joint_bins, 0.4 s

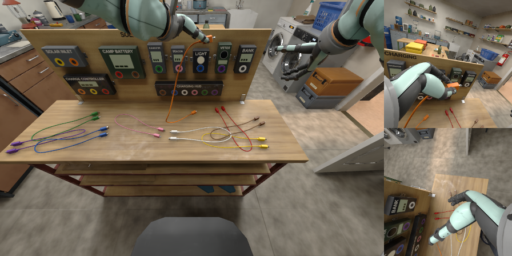R joints 69 69 -18 110 120 -129 -146, 541 -273 331, 71 54 -46, 0 -64 -77, 81, tips 13 -10 103, 18 89 104, 3 90 105. L joints 157 40 -142 100 -28 -7 -101, 569 -38 385, 16 -85 -50, -98 -19 -1, 0, tips 13 -31 104, 13 -49 105, 6 -37 53. Torso joints 239. Base. Head 0 42. Camera 144 -1 500, 64 0 -77, 0 -100 0

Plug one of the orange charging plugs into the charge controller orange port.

128 128 128 128 128 128 128 255 128 128 128 128 128 128 128 128 128 165 101 128 112 147 153 148 0 128 128 128 128 128 128 128 128 128 128 128 128 128 128 128
